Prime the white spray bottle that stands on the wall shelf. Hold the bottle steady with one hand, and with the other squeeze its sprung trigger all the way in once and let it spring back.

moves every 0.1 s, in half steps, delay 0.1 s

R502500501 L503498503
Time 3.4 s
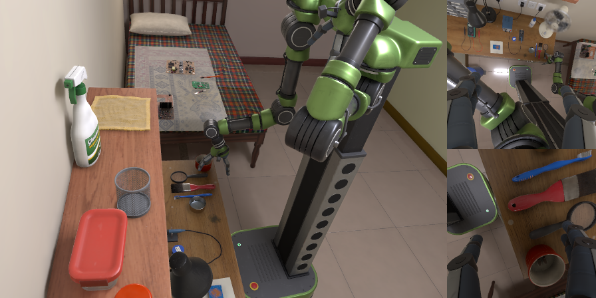C539 R530804575486598486401486501126t500425646i512574647m488574647e601716590 L582594472476596510482485597126t500575645i512426647m488426647e570612407

R503492497501500503500 L499502502499502502500
R506482487504498506500 L492504498501504504500
R509460473506500513500 L482512492501506509500
R514436456508502520500 L469520486502508513500
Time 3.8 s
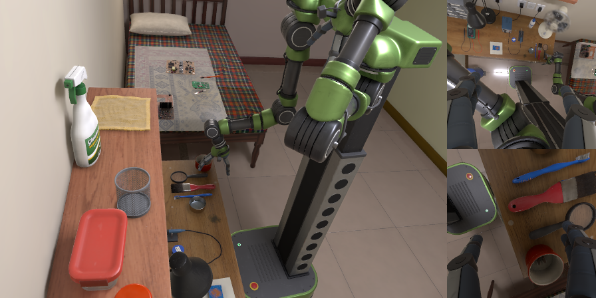C539 R530803574484598487401484501126t500425646i512574647m488574647e602716591 L581595472475596511484485597126t500575645i512426647m488426647e569612407

R515406442506508525500 L454528481503510518500
R512382430501514530500 L442534477503510522500
R507364427491522529500 L434536476505510523500
R500354424481528525500 L430538477506508525500
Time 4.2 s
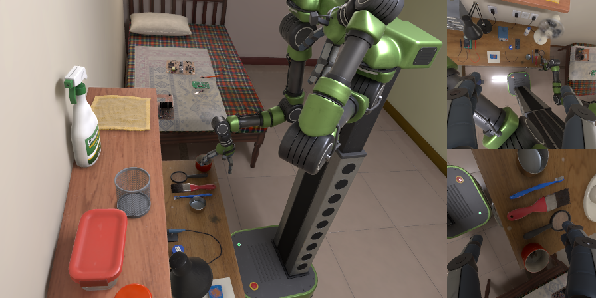C539 R532788565471595491404471504126t500425646i512574647m488574647e611715595 L573599468466593514490482598126t500575645i512426647m488426647e568622407

R493350426472534520500 L428538476506504525500
R486348426465538516500 L428540476507502523500
R481346429459538510500 L430540477507500523500
R475346429454538506500 L430540477510498522500
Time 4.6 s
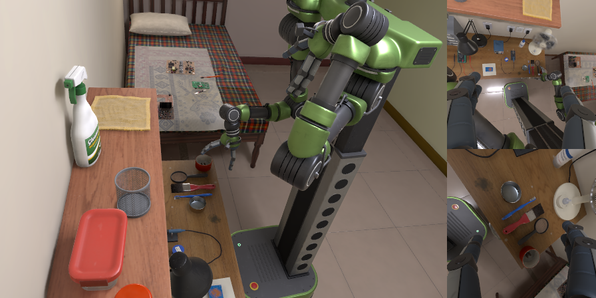C539 R529761551457589484412463529126t500425646i512574647m488574647e617713600 L560606463454587519496476597126t500575645i512426647m488426647e567642410

R469346433451534503500 L432540478510498522500
R464346438449532500500 L432542478508496521500
R460344441450528498500 L432542478508496521500
R457344444451524497500 L432542478508496521500
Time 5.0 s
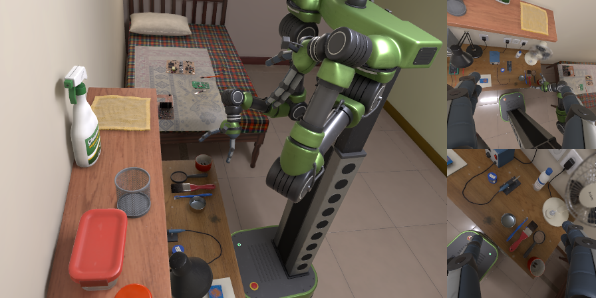C539 R524737540452582470420473554126t500425646i512574647m488574647e613714597 L548613459444580523498471596126t500575645i512426647m488426647e568657415

R456344448453518497500 L430544477506496521500
R455344452454514498500t500501500i500499500m500499500 L430544475506496521500
R457342452456510498500t500509500i500491500m500491500 L430546477506496521500
R458342455460506500500t500512500i500488500m500488500 L430548477506496521500
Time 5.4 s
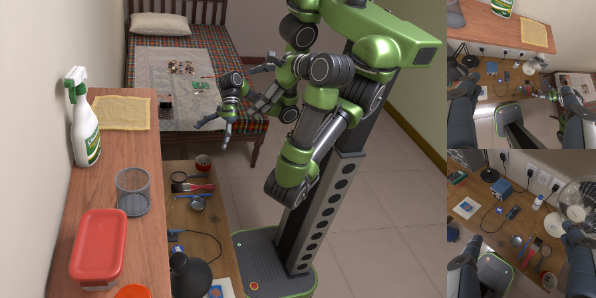C539 R518715533450575457425488565126t500426646i512573647m488573647e604716593 L538619456436573525499468595126t500575645i512426647m488426647e570668420

R461342453464502501500t500511500i500489500m500489500 L428552476503498522500
R461342452466498501500t500511499i500490499m500490499 L424554475503498524500
R462344448470496501500t500511500i500489500m500489500 L421556476501500528500
R464346442474494502500t500511500i500489500m500489500 L419558478501500530500
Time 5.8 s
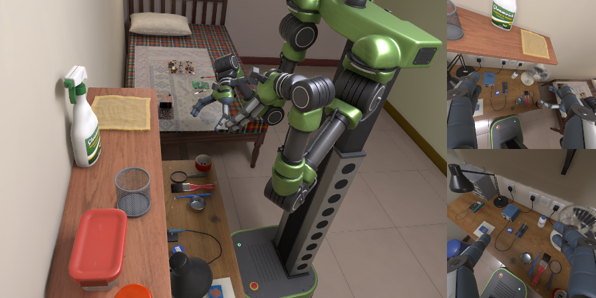C539 R511690524450565444426501567099t500441646i512557647m488557647e586716587 L525627452427564526503465594126t500575645i512426647m488426647e574681429

R467348433479496501500t500501500i500499500m500499500 L419558478498500531500
R470352423480498502500t500511500i500492500m500492500 L420558480496500530500
R472358411481500500500t500503500i500496500m500496500 L421556483496500530500
R473364401484502499500t500504500 L423552483496500532500
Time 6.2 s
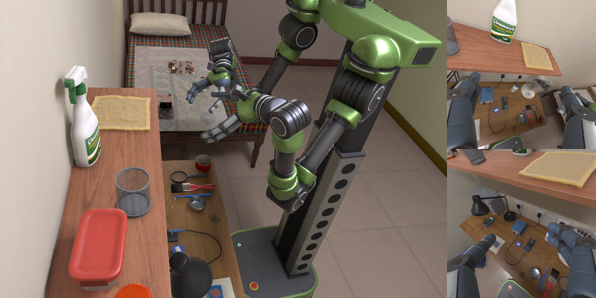C539 R505664511451557435425509565078t500452646i512548647m488548647e558708575 L510637447417550526509467594126t500575645i512426647m488426647e580694440

R475370391482508496500t500509500i500493500m500493500 L425550486494498532500
R475376384483512494500t500521497i500484499m500484499 L427548487494498532500
R475384378482518492500t500506500i500494500m500494500 L430544488493496529500
R474390374482522492500t500492500i500505500m500505500 L432542488493496529500
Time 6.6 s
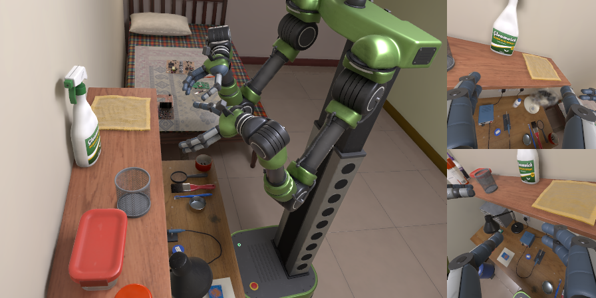C539 R500644493449553433429517568053t500466645i512537647m488537647e544697560 L498645445410536524514472595126t500575645i512426647m488426647e583700448

R469398368482528492500 L434540489491494529500
R464406364482534490500 L435538492491492529500
R455418361482540492500 L434536491489490526500
R445428360481548494500 L433534493488490523500
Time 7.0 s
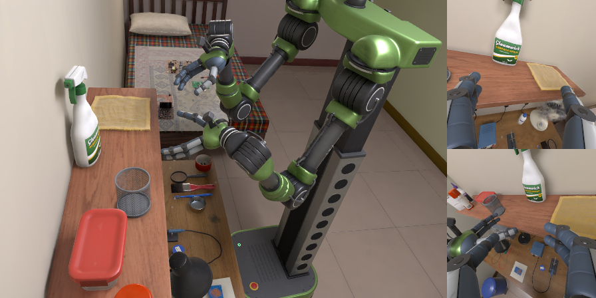C539 R495630474442551436440526575074t500454646i512545647m488545647e541688547 L488650443405524520515478596126t500575645i512426647m488426647e585702452

R431444364482558503500t500499500 L430532494486488523500
R416460370486566512500 L428530493485486520500
R409478386493570523500 L430526494484486518500
R406492406501570536500 L436520496483486513500
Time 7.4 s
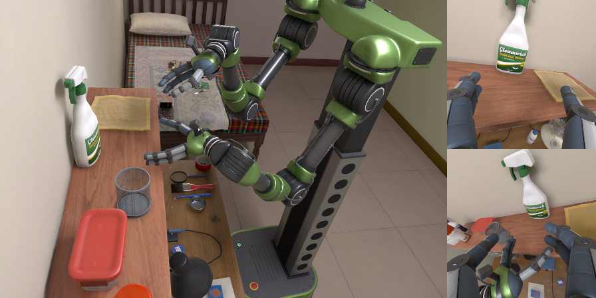C539 R481621450422545456469533589075t500453646i512546647m488546647e547674527 L475656441401512511510487599126t500575645i512426647m488426647e584704456

R414502430508564547500 L442514498484486511500
R423508445515556557500 L446508499485486508500
R436512458521544559500 L453504502487488506500
R450514467523534558500 L461500502491490503500
